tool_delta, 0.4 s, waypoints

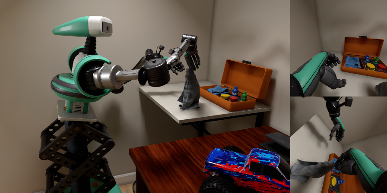R 273 269 1352, 39 91 15, -9 -12 99, 0, tips 16 47 124, 21 60 125, 4 48 126, -12 47 122, -27 49 109. L 225 319 1536, 64 71 -30, -64 26 -73, 56, tips 15 -11 125, 21 -82 126, 4 -82 125, -13 -82 122, -27 -85 109. Base. Camera 498, 0 31 95, 100 -1 0

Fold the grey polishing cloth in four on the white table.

R465513471497493507501t500508497i500496499m500496498r500500500l500500500 L503507492503514484501t500501500i500500500m500500500r500500500l500501500
